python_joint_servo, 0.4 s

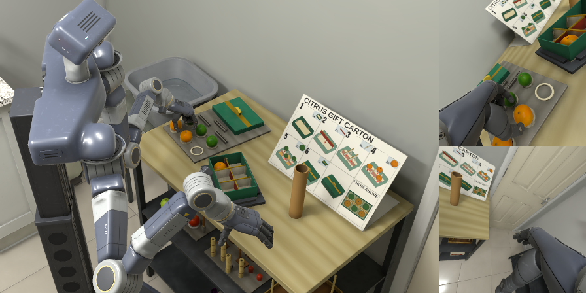R joints 83 67 -50 108 68 -97 8, 422 -408 1241, 0 0 -100, 100 0 0, 96, tips 15 -12 123, 21 106 124, 4 106 125, -13 107 122, -28 104 102. L joints -36 10 99 106 25 -85 -61, 350 414 963, 5 0 -100, -100 -4 -5, 30, tips 15 -15 125, 15 -78 125, 6 -43 74, -10 -41 66, -21 -39 60. Torso joints 749. Base. Camera 215 -1300 2335, 12 75 -65, 99 -15 0
right.servo_j([1.442, 1.169, -0.869, 1.882, 1.195, -1.689, 0.136])
right.gripper.move(0.096)
right.move_thumb(0.015, -0.012, 0.123)
right.move_index(0.021, 0.106, 0.124)
right.move_middle(0.004, 0.106, 0.125)
right.move_ring(-0.013, 0.107, 0.122)
right.move_little(-0.028, 0.104, 0.102)
left.servo_j([-0.624, 0.167, 1.731, 1.843, 0.444, -1.483, -1.064])
left.gripper.move(0.030)
left.move_thumb(0.015, -0.015, 0.125)
left.move_index(0.015, -0.078, 0.125)
left.move_middle(0.006, -0.043, 0.074)
left.move_ring(-0.010, -0.041, 0.066)
left.move_little(-0.021, -0.039, 0.060)
torso.move(0.749)
base.move(0.000, 0.000, 0.000)

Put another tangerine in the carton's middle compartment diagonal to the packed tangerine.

left.servo_j([-0.678, 0.194, 1.811, 1.815, 0.430, -1.457, -1.108])
left.gripper.move(0.033)
left.move_thumb(0.015, -0.013, 0.125)
left.move_index(0.015, -0.080, 0.125)
